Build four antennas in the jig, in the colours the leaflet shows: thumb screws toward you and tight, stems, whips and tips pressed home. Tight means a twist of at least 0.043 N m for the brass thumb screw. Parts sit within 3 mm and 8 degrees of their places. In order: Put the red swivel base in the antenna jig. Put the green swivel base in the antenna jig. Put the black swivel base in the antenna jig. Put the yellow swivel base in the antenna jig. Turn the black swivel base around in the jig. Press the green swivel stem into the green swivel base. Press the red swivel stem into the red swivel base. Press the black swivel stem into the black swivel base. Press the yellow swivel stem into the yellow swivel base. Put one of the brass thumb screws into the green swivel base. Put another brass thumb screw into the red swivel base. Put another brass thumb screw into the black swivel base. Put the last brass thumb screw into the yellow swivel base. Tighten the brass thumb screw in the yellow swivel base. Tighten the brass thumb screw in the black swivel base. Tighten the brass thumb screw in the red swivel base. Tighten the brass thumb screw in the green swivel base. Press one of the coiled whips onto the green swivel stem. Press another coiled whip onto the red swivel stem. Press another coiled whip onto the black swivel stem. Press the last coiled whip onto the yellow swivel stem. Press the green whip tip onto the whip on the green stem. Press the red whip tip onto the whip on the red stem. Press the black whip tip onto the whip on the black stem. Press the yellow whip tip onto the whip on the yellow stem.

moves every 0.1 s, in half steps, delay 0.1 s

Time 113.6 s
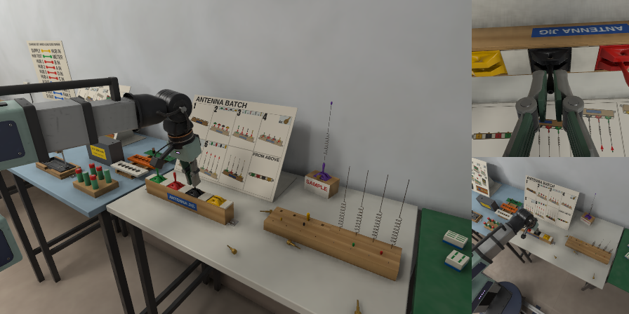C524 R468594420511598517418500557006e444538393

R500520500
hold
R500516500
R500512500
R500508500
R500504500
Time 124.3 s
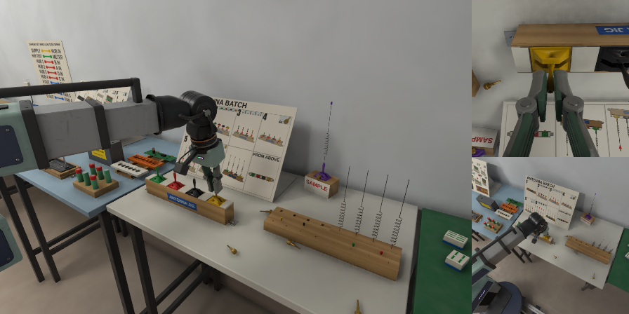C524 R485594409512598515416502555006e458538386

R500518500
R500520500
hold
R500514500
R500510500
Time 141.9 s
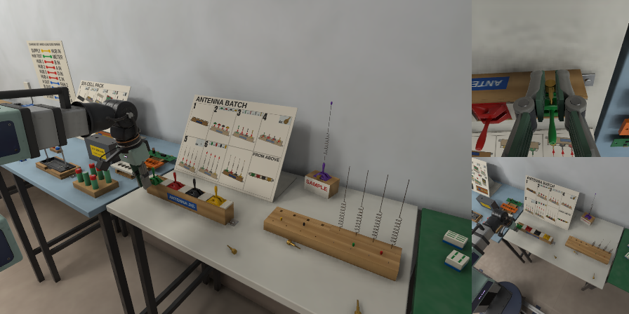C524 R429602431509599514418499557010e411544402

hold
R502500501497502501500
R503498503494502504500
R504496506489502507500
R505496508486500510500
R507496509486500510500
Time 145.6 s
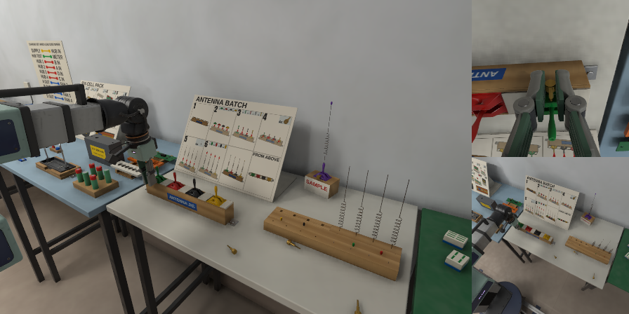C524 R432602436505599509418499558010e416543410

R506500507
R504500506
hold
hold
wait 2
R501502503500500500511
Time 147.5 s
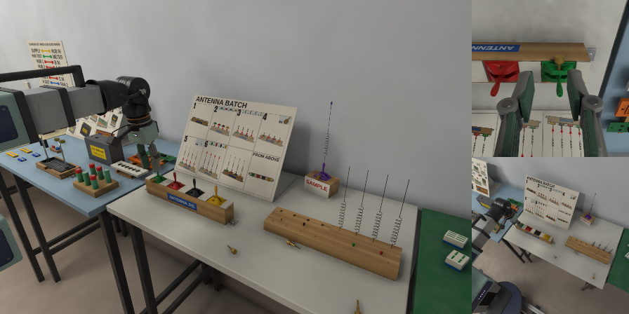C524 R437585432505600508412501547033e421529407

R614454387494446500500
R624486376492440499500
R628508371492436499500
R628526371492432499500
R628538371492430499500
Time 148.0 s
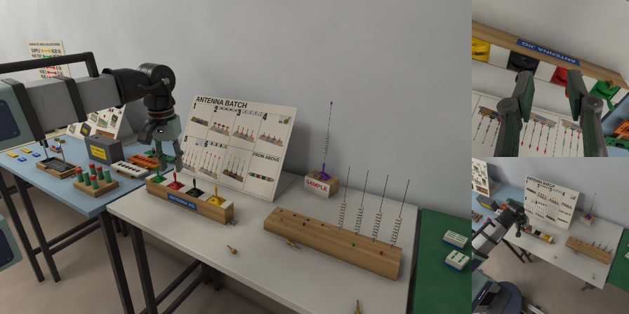C524 R460581410503600506401502510033e441526390

R626546372494432500500
R625554374494434500500
R624560376494436500500
R621570379494440500500
R611580388494448500500
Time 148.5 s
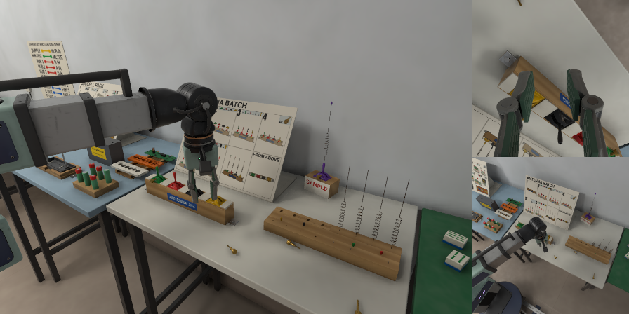C524 R482590388500600503404501470033e458532375

R595590401496456500500
R569584430496468499500
R542572458498480499500
R519548479498490499500
hold
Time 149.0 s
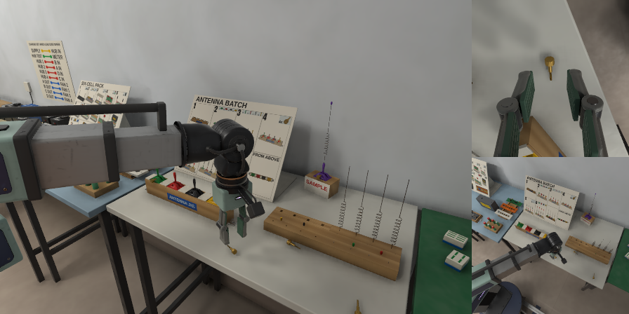C524 R497605373500600501415500448033e474545363

hold
hold
hold
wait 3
R499512502500500500492
R499522502
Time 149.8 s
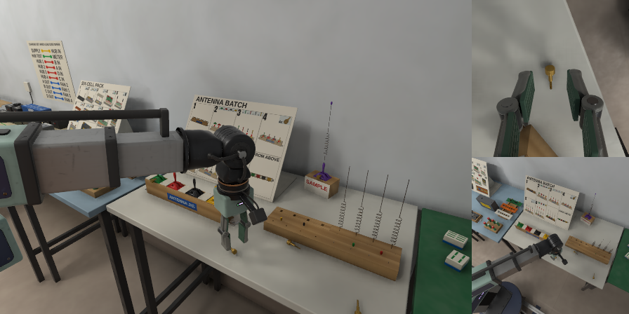C524 R497607372500600500415500447033e475548362

R499532502
R501536503
R501534503
R500532500
R500520500
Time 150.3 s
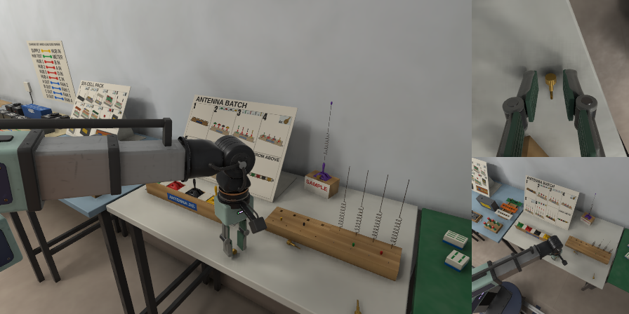C524 R497613373500600500415500447025e475552362

hold
R500504500
hold
R500502500500502500475
hold
R500500500
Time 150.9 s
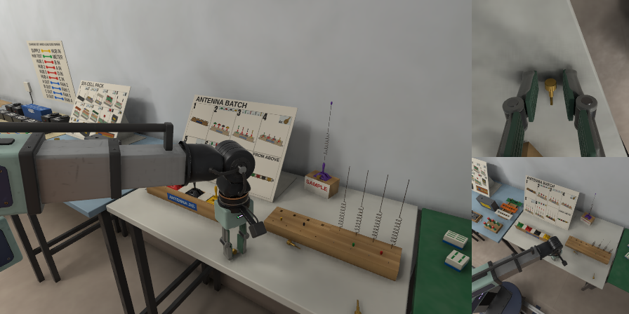C524 R497615373500600500415500447025e475554362

hold
hold
hold
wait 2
R500482500
R497462503500504500500
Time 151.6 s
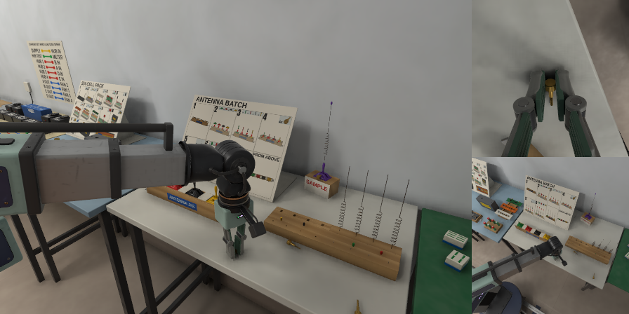C524 R497615373500600500415500448010e475554362

R480436514503514499500
R454418530503526497500
R418418552505544498500
R387428573508560497500
R363448585511574498500
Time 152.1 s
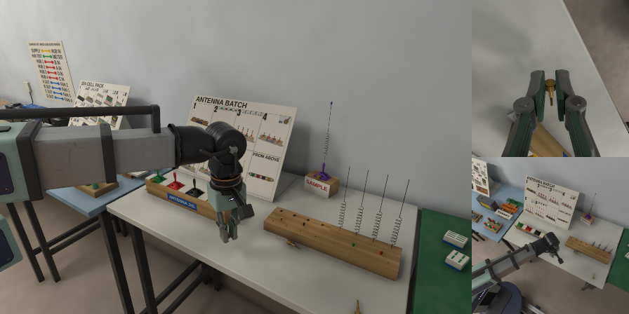C524 R492604376501600502410502457010e469545364

R351464593514584497500
R347476598516588497500
R348484603517590500500
R353494611516588502500
R362502615518582503500
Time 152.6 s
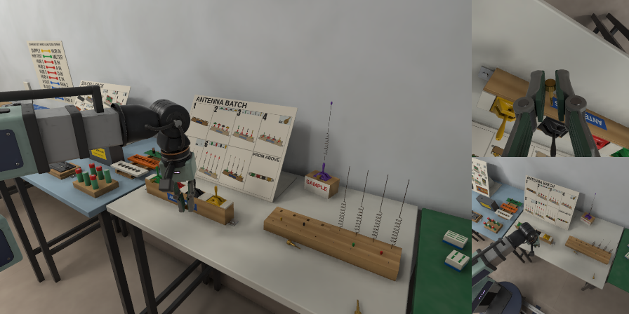C524 R465596394506599508401506510010e441538374

R391516619516570504500
R422528614514556503500
R463532593509538504500
R491532569506522502500
R504522540
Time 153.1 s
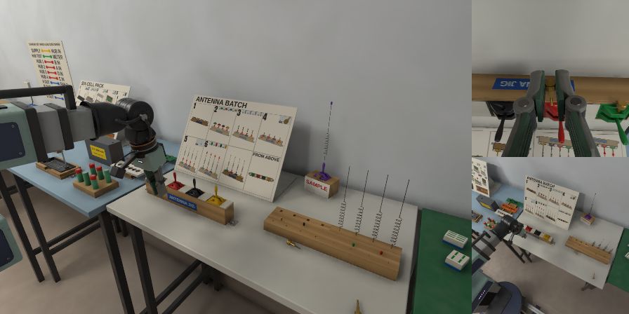C524 R444599417510599514416501554010e423542391

R507512522502504501500
R503506508
hold
hold
hold
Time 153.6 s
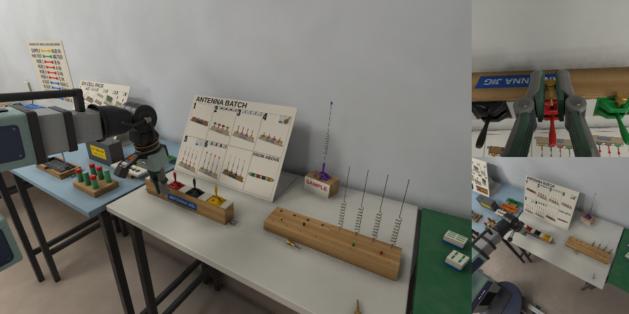C524 R445602420510598514417500556010e424543393

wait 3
R502500501
R504500506
R507502509500502500500
R508502512
R510502512
R510500514
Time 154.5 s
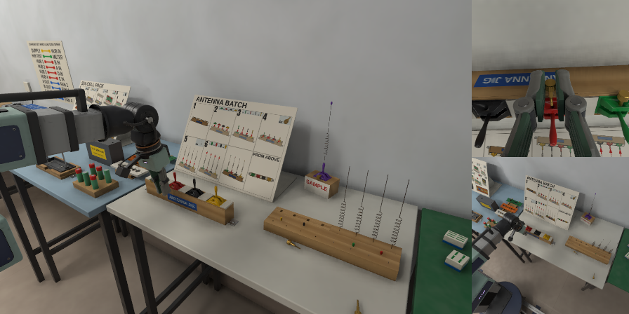C524 R446602422510598514418500557010e425544395

R510500514
R508500514
R510500514500500500500
R500500500
R497502497
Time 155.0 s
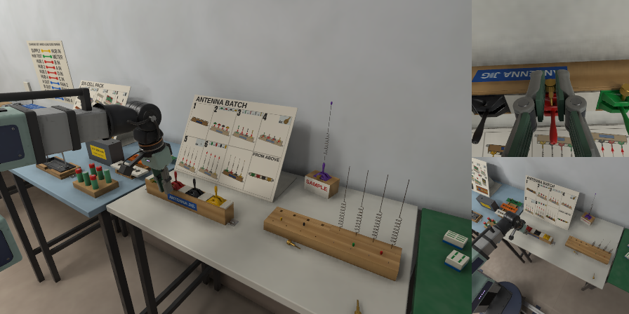C524 R447602423510598514418500557010e426544396

hold
hold
hold
hold
hold
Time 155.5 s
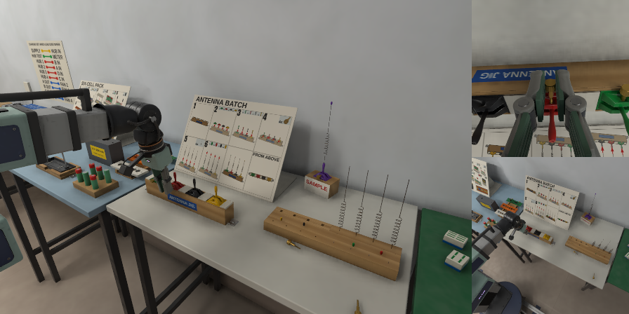C524 R447602423510599514418500557010e426544396

R496500494
R493500489
R489500483
R489500483
R492500486
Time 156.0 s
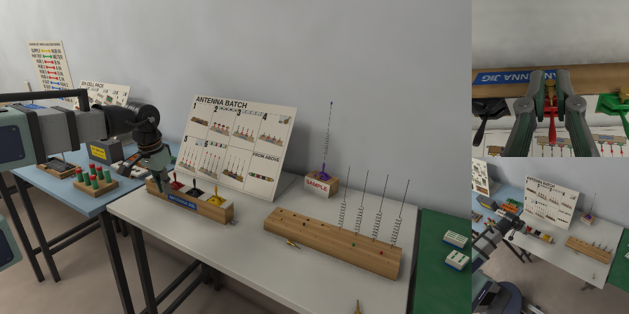C524 R446602421510599514418500557010e424544394

hold
hold
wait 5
R501500503
R504498506497502501500
R505498510
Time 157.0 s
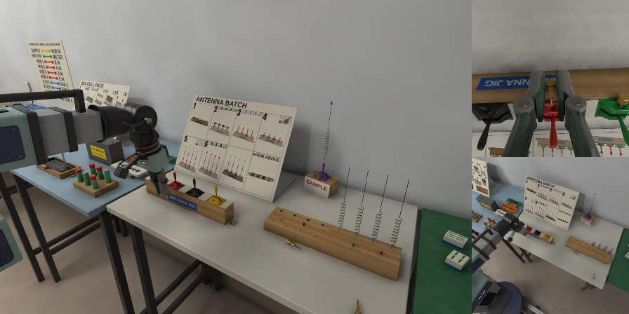C524 R445602420510599514418500557010e424544393

R508498514
R508500514500502500500
R510500514
R510500512
R510500512
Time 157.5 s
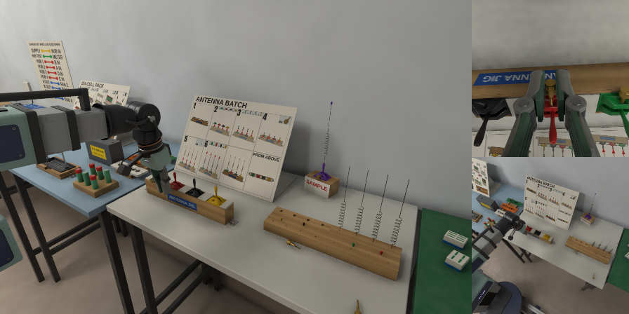C524 R447602423510599513419500558010e426543396

R508500512
R500500500
hold
R496500494
hold
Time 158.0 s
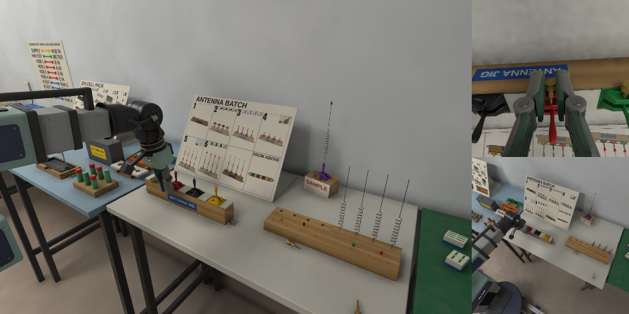C524 R447602423510599513419500558010e426543397

hold
hold
R497500492
R492502486
R489502483
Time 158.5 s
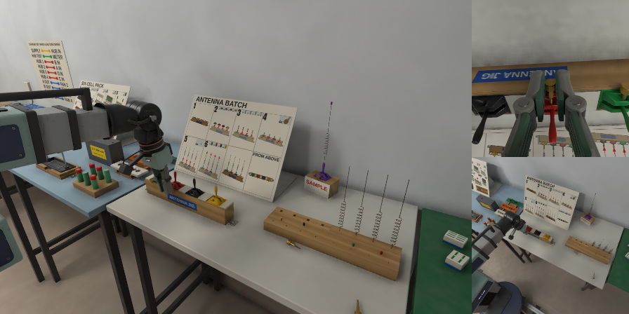C524 R447602423510599513419500558010e426543396

R487500482
R492500486
hold
hold
hold
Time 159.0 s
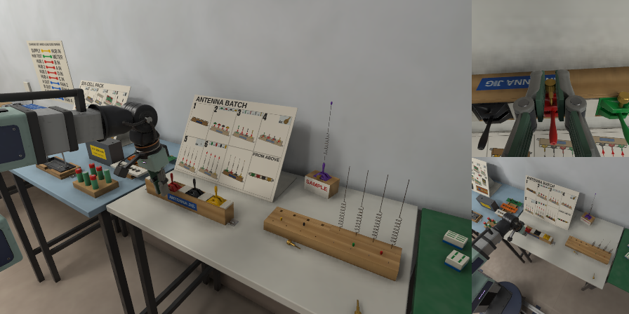C524 R445602420510599513419500558010e424543393

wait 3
R501500503
R504502506503502499500
R507502511
R508502512
R508502512
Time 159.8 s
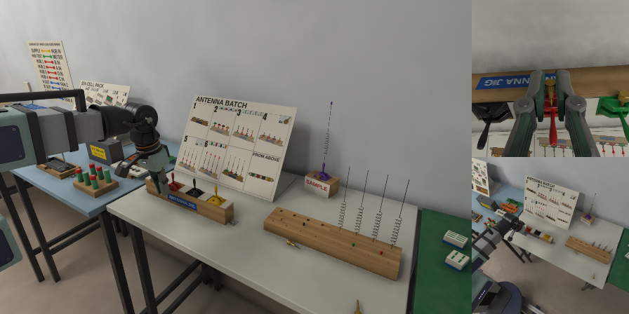C524 R445602421510598514419500559010e424544394

R510502512
R510500514
R510500514
R510500512
R507500511
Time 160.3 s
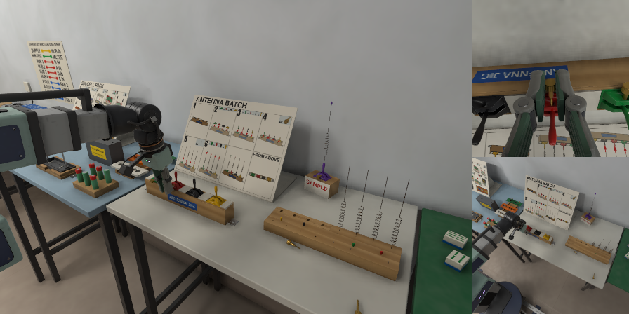C524 R447602424510599514419500559010e426544396

R508500512
R507500509
R506500507
R506500507
R500500500500500500500
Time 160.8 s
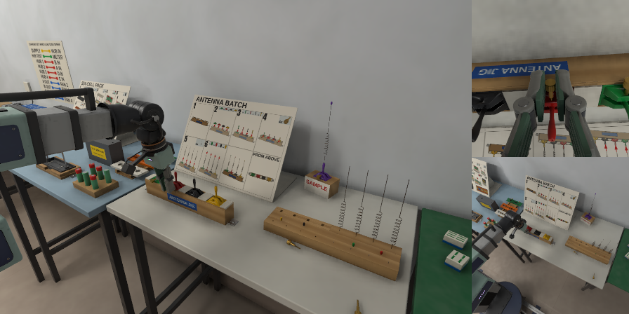C524 R448602425510599514419500559010e427544398

hold
hold
hold
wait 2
R495500492501500498500
R489500483
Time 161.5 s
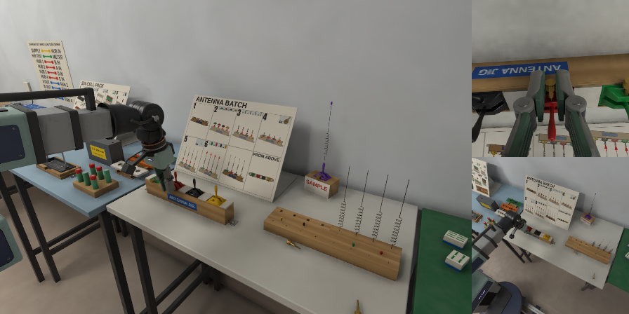C524 R448602425510599514419500559010e427544398

R484500475
R481500471
hold
R492500488
hold
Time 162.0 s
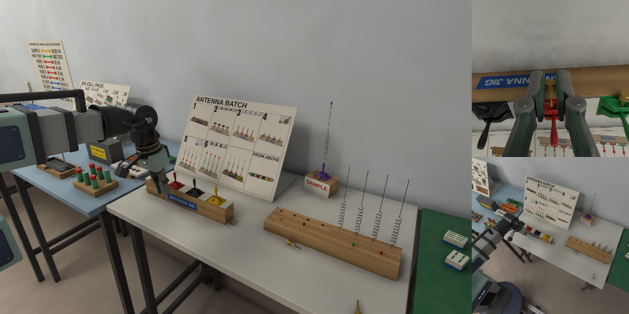C524 R445602421511598514419500559010e424544393

hold
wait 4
R502500501493496506500
R503500503488492510500
R504500506488492510500
R505500508
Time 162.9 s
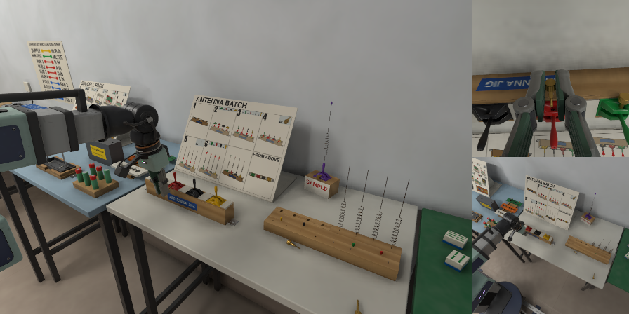C524 R445602420508599512418500558010e425544395

R505498508495498502500
R505498508
hold
hold
hold
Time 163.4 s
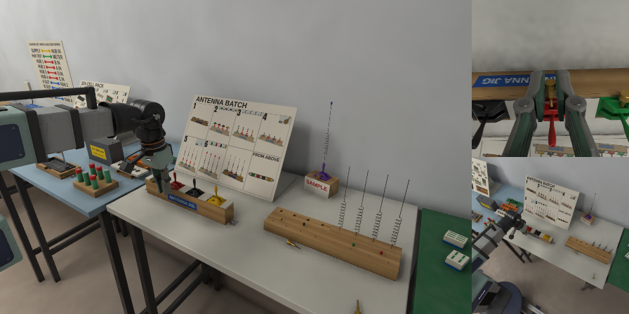C524 R446602422505600508417500556010e428543399

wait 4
R502500501
R503500503
R504500506
R505500508
R507500509
R508500512
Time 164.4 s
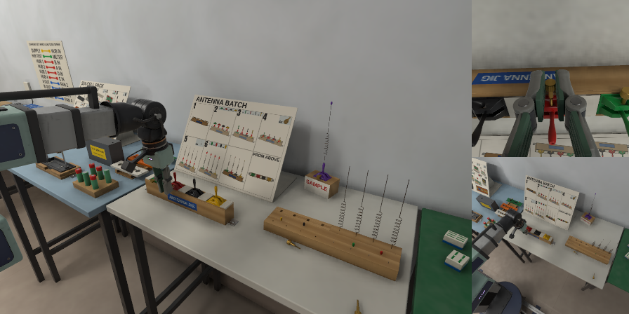C524 R447602423506600508417500556010e428543400

R508500512
R507500511
R507500509
R505500508
R506500507
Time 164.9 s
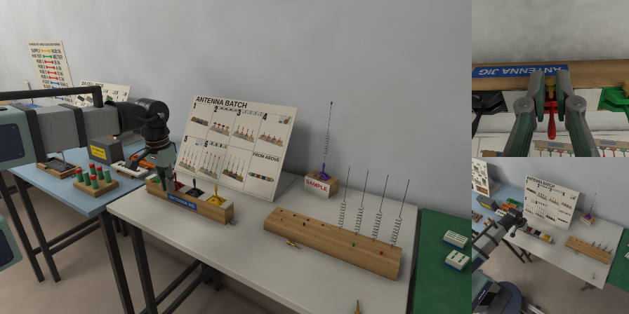C524 R449602425506600508417500556010e430543402

hold
hold
hold
R500502500500500500511
hold
hold
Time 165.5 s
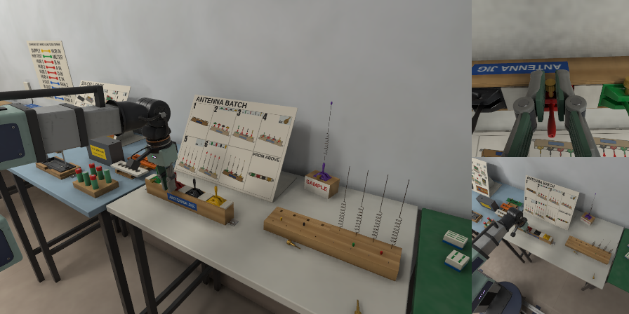C524 R449602426505600508417500556015e430543402

hold
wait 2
R500482500
R500462500
R501430498
R501404498500502500503
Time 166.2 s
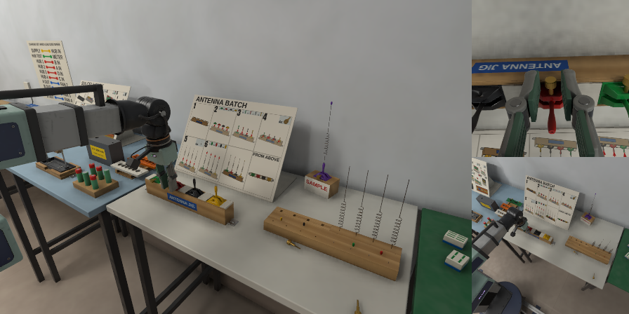C524 R449600426506600508417500556021e430542402

R501374496499504502500
R502352494
R504338491499506502500
R506332485497506501500
R510336478497506501500
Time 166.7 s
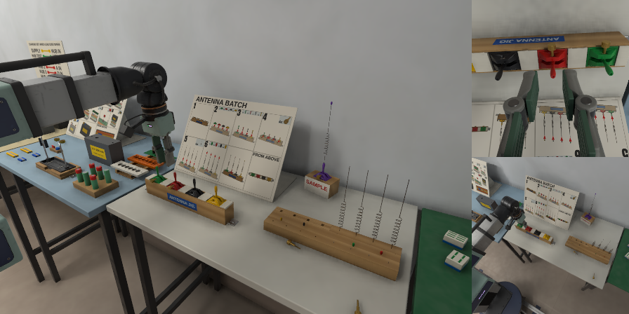C524 R449577425505600507418500557024e431522402

R515350467497506501500
R522388453
R530432439499504504500
R547486422497506503500
R565528409497506503500
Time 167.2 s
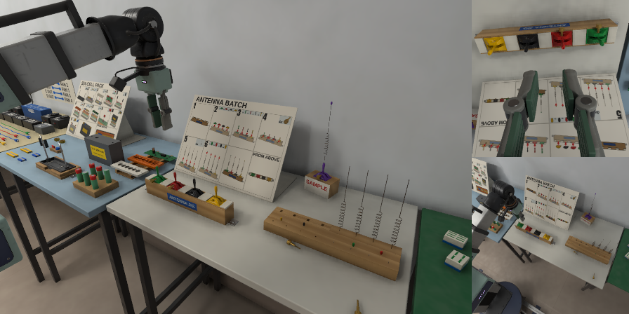C524 R453550417504600506420500560024e435500394

R586560402497508503500
R603574402497508501500
R615580405497508501500
R622582409497508501500
R627584413496508500500
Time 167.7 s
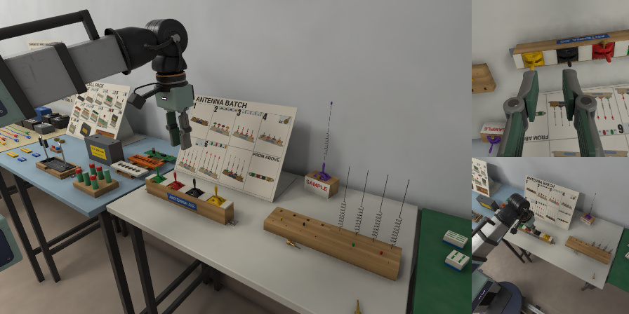C524 R471561399502600505423499564024e452511380

R631584419496508500500
R634584425496508500500
R637582428497506501500
R640582436497506501500
R645582446497506501500
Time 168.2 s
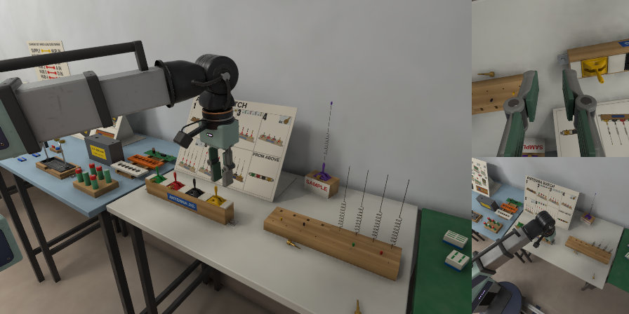C524 R496577384501600503427499568024e476524370

R647584462496506500500
R643588477496506500500
R621598490497506501500
R595606498
R558598500
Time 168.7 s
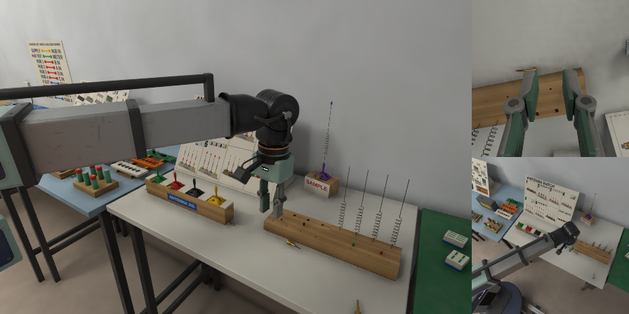C524 R523595378500600501429499571024e501539368

R532580501
R513548501499502497500
R503526499
hold
R500502500500500500500
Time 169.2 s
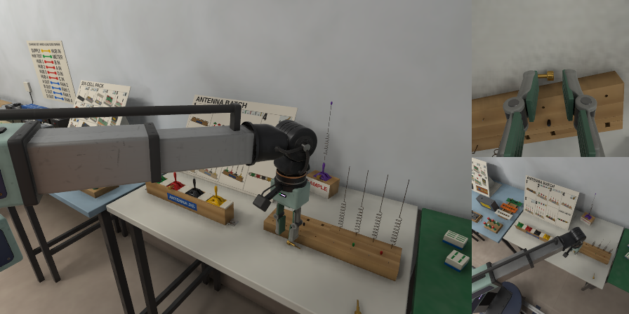C524 R528607378500600500430500572024e505548369

hold
hold
R500500500
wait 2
R499512497500500500492
R499524497
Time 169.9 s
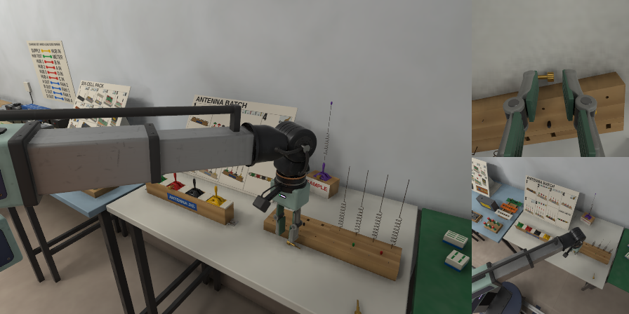C524 R528607378500600500430500572024e505548369

R499532497
R501536498
R500534500
R500530500
R500520500
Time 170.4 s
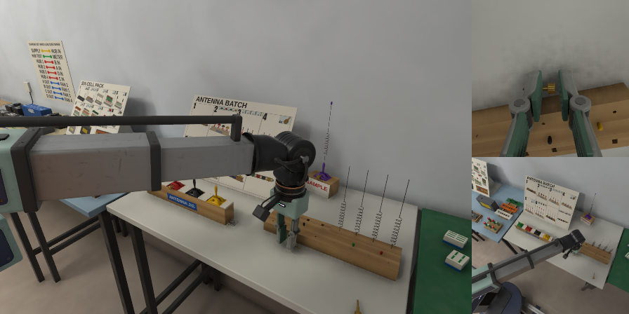C524 R528614378500600500430500572016e505554368

R500512500
hold
hold
R500500500500500500484
hold
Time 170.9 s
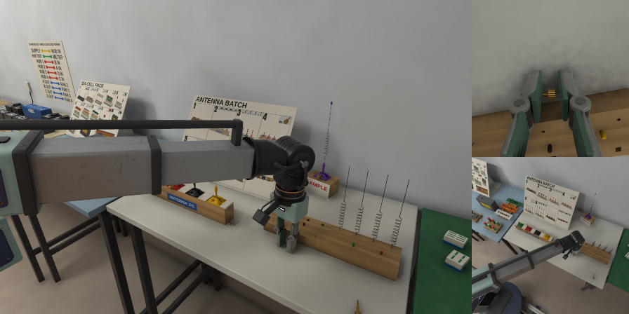C524 R528615378500600500430500572016e505555368

hold
hold
hold
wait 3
R500486500
R500472500
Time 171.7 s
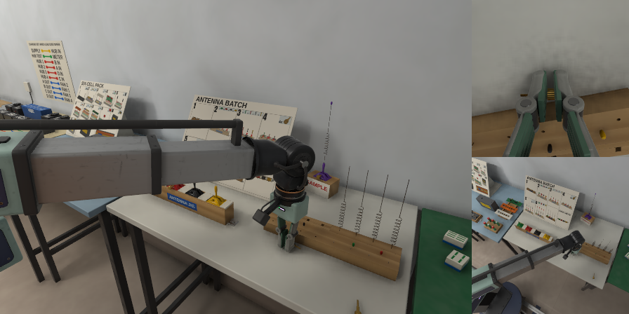C524 R528615378500600500430500572007e505555368

R500456500500496500500
R497448501500488500500
R486448503500464500500
R472456506500436500500
R458472510500406500500
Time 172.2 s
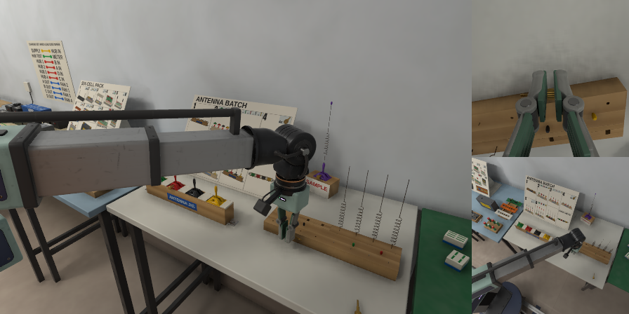C524 R527607378500600500424500564007e503547368

R450486513500388500500
R448498512500376500500
R448506514500372500500
R448512512500370500500
R448516512500372500500
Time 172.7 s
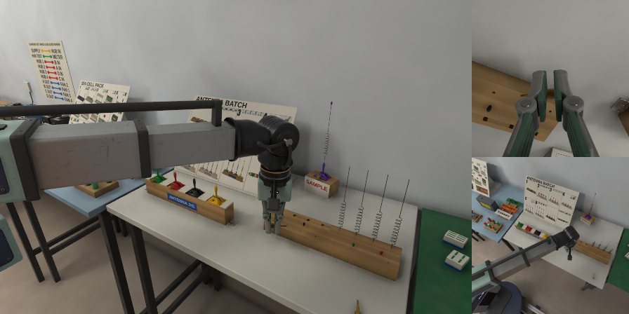C524 R518605380500600500400500495007e494546370

R451524511500374500500
R453530512500382500500
R464536510500402500500
R476538506500428500500
R489536502500456500500
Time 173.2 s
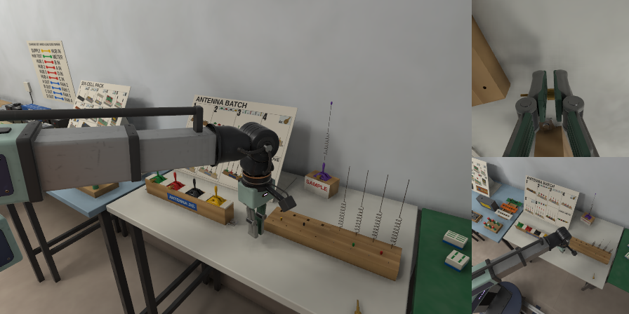C524 R509610382500600500432500426007e486551372

R496534500
R497524501
R498514499500498500514
R500504500
hold
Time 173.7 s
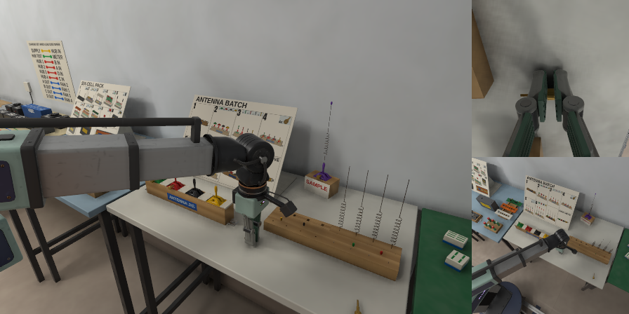C524 R508615383500600500443500418007e486555372

hold
hold
hold
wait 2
R500486500500506500512
R498474499500516500500
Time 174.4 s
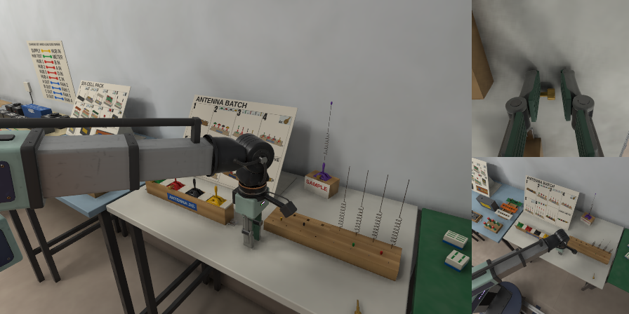C524 R508615382500600500443500418021e486554372

R496466499500546500500
R493468497500580500500
R491474496500608500500
R486478497500626500500
R484480496500634500500
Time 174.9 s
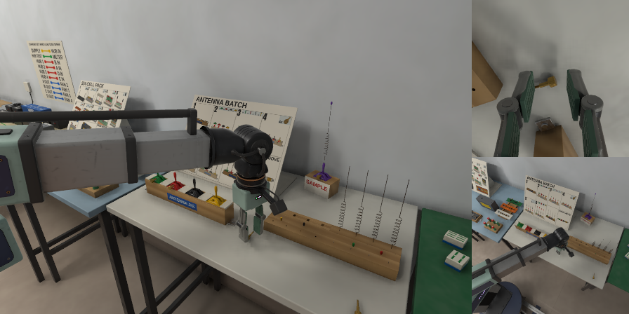C524 R507609382500600500410500455033e484549371

R484482496500636500500
R482482495500634500500
R481486495500628500500
R482496495500604500500
R488506498500576500500
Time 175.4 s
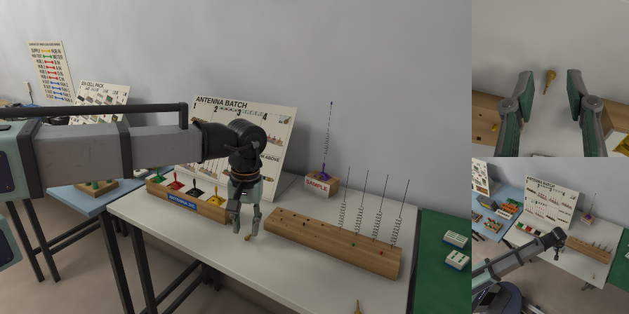C524 R503606381500600500408500539033e481547370

R494510498500544500500
hold
hold
hold
hold
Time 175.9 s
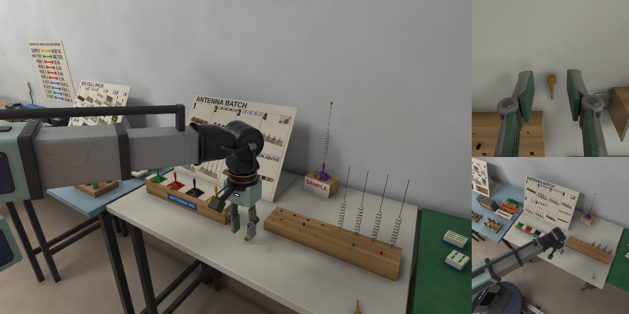C524 R503607381500600500417500556033e480548370

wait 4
R507508511500502500492
R512518519
R514528520
R510534514
R503536508
R501534503
